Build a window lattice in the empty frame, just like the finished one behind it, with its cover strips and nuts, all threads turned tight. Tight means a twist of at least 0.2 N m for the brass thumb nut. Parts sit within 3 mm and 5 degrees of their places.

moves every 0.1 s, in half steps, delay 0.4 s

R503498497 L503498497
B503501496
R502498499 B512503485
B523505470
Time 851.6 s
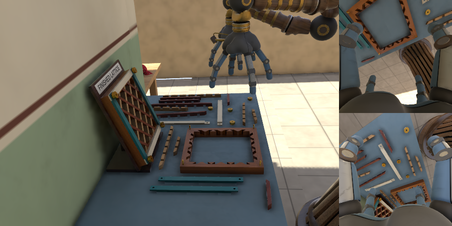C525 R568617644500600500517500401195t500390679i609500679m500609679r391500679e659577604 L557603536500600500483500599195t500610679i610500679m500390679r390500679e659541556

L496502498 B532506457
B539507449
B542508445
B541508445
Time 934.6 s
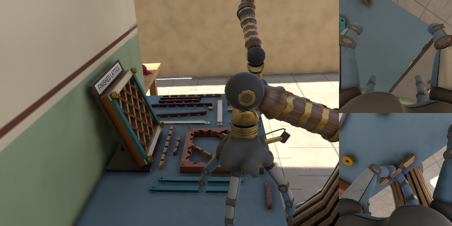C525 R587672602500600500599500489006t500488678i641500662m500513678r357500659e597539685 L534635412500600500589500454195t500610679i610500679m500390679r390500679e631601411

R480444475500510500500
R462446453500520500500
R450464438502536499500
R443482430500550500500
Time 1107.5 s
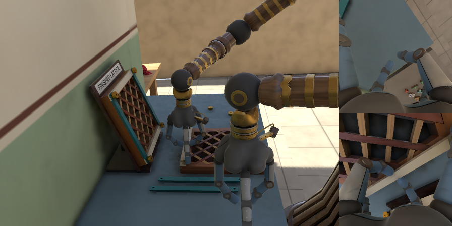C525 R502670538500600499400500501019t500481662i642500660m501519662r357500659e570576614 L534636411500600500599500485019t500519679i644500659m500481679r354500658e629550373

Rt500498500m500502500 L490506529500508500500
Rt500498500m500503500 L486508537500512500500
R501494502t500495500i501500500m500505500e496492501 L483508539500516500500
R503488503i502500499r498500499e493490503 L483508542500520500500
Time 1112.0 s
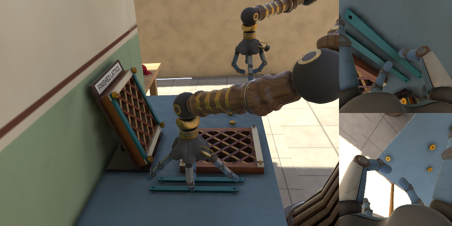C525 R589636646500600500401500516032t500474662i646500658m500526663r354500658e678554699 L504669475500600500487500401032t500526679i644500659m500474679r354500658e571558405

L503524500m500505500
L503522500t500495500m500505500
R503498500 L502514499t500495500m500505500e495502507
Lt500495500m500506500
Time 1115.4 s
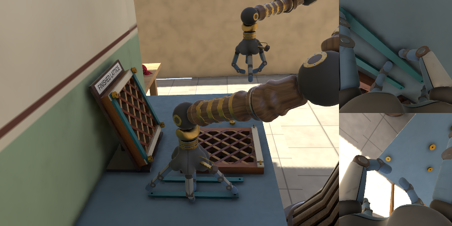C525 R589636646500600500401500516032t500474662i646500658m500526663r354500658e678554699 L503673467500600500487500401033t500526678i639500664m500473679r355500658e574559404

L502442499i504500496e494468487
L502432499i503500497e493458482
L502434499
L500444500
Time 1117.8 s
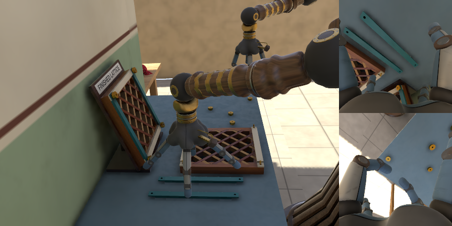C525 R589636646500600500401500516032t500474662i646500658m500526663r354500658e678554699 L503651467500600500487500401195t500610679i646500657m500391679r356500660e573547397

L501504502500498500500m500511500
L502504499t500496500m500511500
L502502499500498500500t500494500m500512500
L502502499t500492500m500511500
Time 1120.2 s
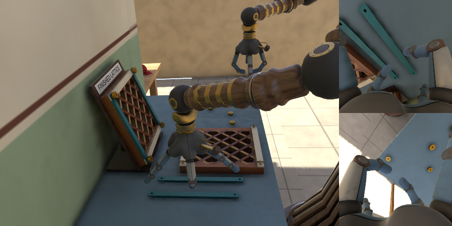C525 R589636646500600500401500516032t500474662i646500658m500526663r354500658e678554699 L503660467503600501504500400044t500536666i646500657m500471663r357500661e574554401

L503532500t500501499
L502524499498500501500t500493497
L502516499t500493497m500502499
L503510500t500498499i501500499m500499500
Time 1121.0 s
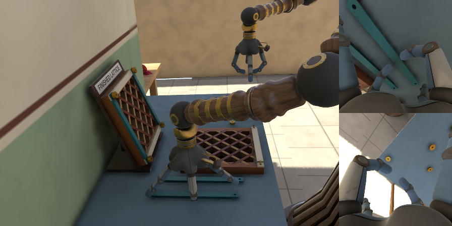C525 R589636646500600500401500516032t500474662i646500658m500526663r354500658e678554699 L503673467503600500506500400033t500527663i645500659m500475662r357500661e573560405

Lt500499500m500501500r497500497
L502510499t500495500m500505500
L502524499t500495500
L503524500t500495500m500505500
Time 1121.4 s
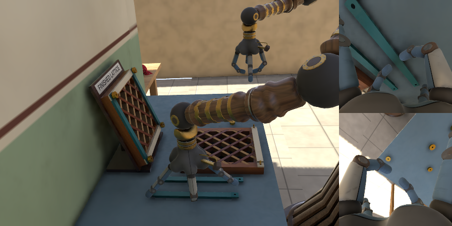C525 R589636646500600500401500516032t500474662i646500658m500526663r354500658e678554699 L503673467503600500506500400033t500527663i645500659m500474663r354500658e573560405

L503514500t500495500m500505500
L503506500t500495500m500505500
Lt500499499m500501499r501500501
Lt500498497i499500500m500505496r503500503
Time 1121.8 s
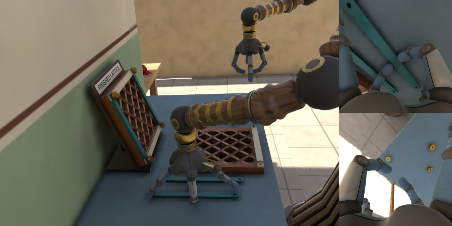C525 R589636646500600500401500516032t500474662i646500658m500526663r354500658e678554699 L503677467503600500506500400024t500521663i645500659m500478663r354500657e574562406

Lt500495495i495500504m500508493r507500506
L502500499t500494496i492500506m500510494r507500506
Li493500505r508500506
Li503500498m500509495r499500499
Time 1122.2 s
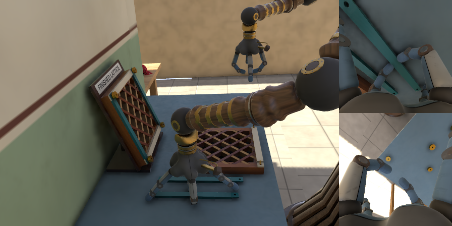C525 R589636646500600500401500516032t500474662i646500658m500526663r354500658e678554699 L503678467503600500506500400020t500520663i644500660m500480663r354500658e574563406

Li503500498m500506496
Li503500498
Li502501498r498500498
Li502501498r498500498
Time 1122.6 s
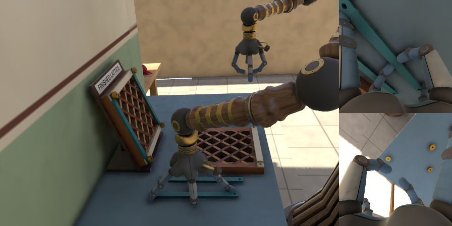C525 R589636646500600500401500516032t500474662i646500658m500526663r354500658e678554699 L503678467502600500506500400019t500519662i633500668m500481662r359500661e574563406

hold
Li503501498r498500498
hold
hold
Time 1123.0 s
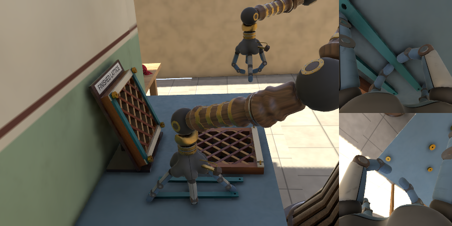C525 R589636646500600500401500516032t500474662i646500658m500526663r354500658e678554699 L504678467503600500506500400019t500519662i635500667m500480662r355500658e574563406

Li502499498r498500498
Li502499498
hold
Li503500498
hold
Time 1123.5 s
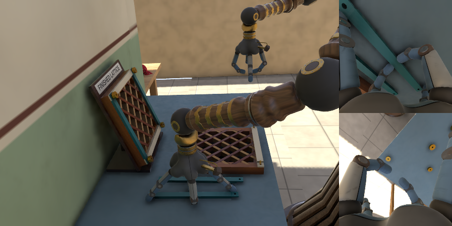C525 R589636646500600500401500516032t500474662i646500658m500526663r354500658e678554699 L503678467503600500506500400019t500519662i637501666m500480662r354500657e574563406

hold
hold
Li502500498
Li502500498
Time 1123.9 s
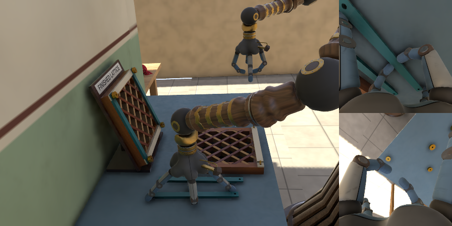C525 R589636646500600500401500516032t500474662i646500658m500526663r354500658e678554699 L503678467503600500506500400019t500519662i636500666m500480662r352500655e574563406

hold
Li503500498
hold
hold
hold
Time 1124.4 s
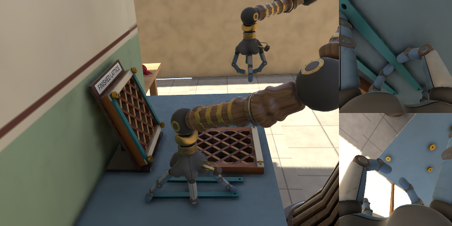C525 R589636646500600500401500516032t500474662i646500658m500526663r354500658e678554699 L503678467503600500506500400019t500519662i635500667m500480662r352500655e574563406

L503496500i502500498
L503492500i502500498
L502486499
L502478499i503500498
L503464500i503500498e494476489
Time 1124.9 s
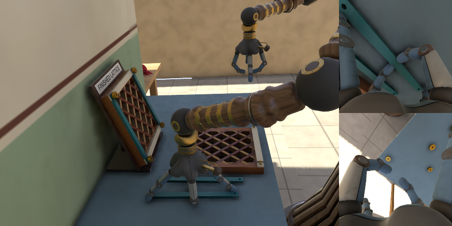C525 R589636646500600500401500516032t500474662i646500658m500526663r354500658e678554699 L504678467503600500506500400019t500519662i637500665m500480662r352500655e574563406

L504452502
L512438511500502500500
L524432527
L542442546500504500500
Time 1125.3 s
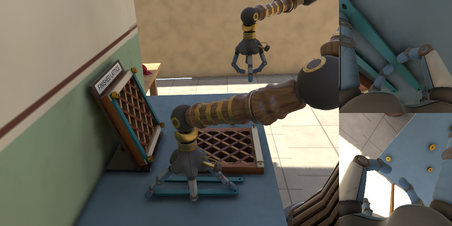C525 R589636646500600500401500516032t500474662i646500658m500526663r354500658e678554699 L504673467503600500506500400019t500519662i636500666m500480662r352500655e574560404

L558462561
L565480571500504497500e491498508
L566494572500506497500
L565502571
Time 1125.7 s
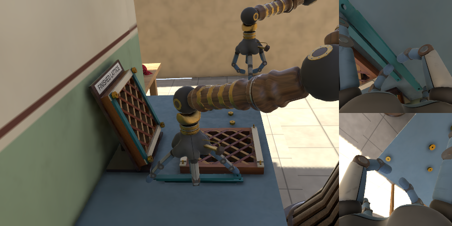C525 R589636646500600500401500516032t500474662i646500658m500526663r354500658e678554699 L509659473502600500504500400019t500519662i638500665m500480662r352500655e574554401

L561508566502504499500
L551518554
L537524539500502500500
L520524522
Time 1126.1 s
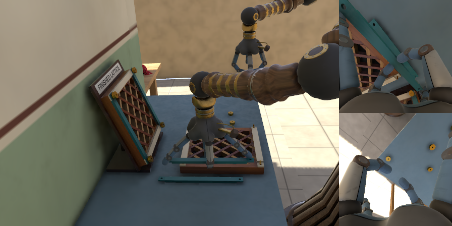C525 R589636646500600500401500516032t500474662i646500658m500526663r354500658e678554699 L523657489502600500501500400019t500519662i638500665m500480662r352500655e572556403

L509520508
L503512500
hold
hold
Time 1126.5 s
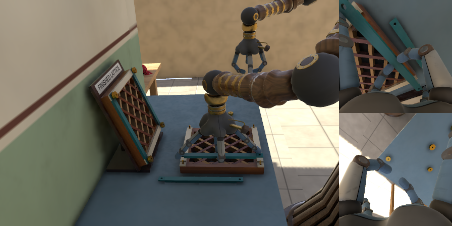C525 R589636646500600500401500516032t500474662i646500658m500526663r354500658e678554699 L531662498503600499499499400019t500519662i638500665m500480662r352500655e571561408

hold
L502500499
L502502499500498500500
L503506497
L502508499500498500500
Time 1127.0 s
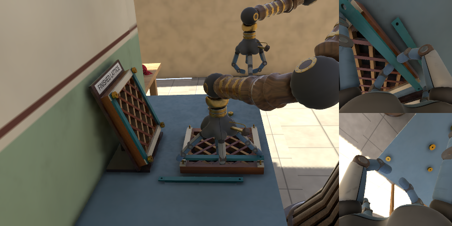C525 R589636646500600500401500516032t500474662i646500658m500526663r354500658e678554699 L532664498503600500499500400019t500519662i638500665m500480662r352500655e572562408

L503510500
L503510500
L502510499
L502508496
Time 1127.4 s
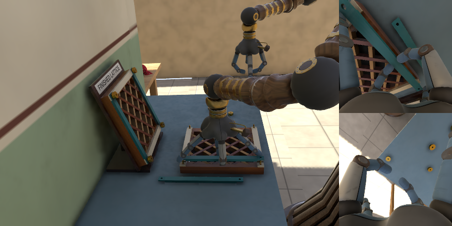C525 R589636646500600500401500516032t500474662i646500658m500526663r354500658e678554699 L532665498503600500501500400019t500519662i638500665m500480662r352500655e572563408

L502508496
L500510497
L500510497
L502508499
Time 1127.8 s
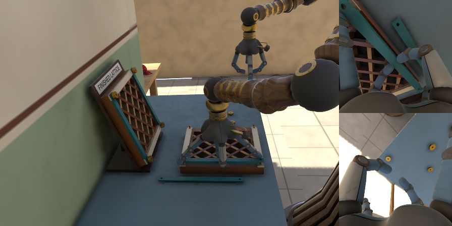C525 R589636646500600500401500516032t500474662i646500658m500526663r354500658e678554699 L532667498503600500501500400019t500519662i638500665m500480662r352500655e572564409

L502508499i502501498
Li502501498m500505497
L504506499i502501498
Li499501501
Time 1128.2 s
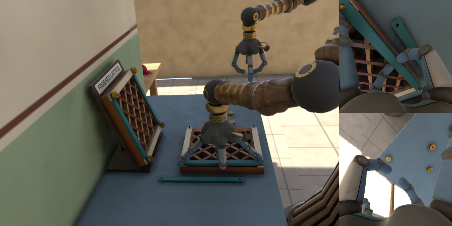C525 R589636646500600500401500516032t500474662i646500658m500526663r354500658e678554699 L532669498503600500501500400019t500518662i639500664m500480662r352500655e573565409

L502502499i497500503
L502500499i497500503
hold
Lt500498498i499500500m500503498
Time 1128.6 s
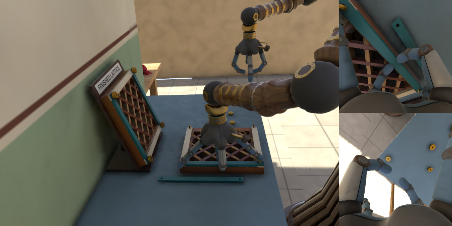C525 R589636646500600500401500516032t500474662i646500658m500526663r354500658e678554699 L532670498504600500501500400019t500518662i643500660m500479663r352500655e573566410

L502500499t500500499i501500500m500501500
Lt500501500m500499500
Lt500502500i498500502m500498500
Lt500502500i498500502m500498499
Lt500503500m500497500
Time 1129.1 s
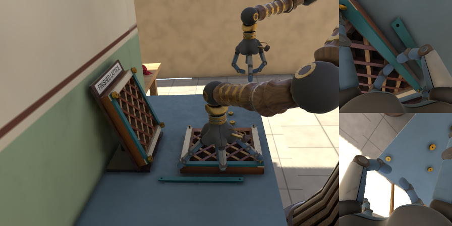C525 R589636646500600500401500516032t500474662i646500658m500526663r354500658e678554699 L532670498504600500501500400020t500518662i642500661m500479663r352500655e573566410

Lt500505500i501500499m500496500r501500501
Li502500498m500498500
Lt500503501m500499500r501500502
Li503500497
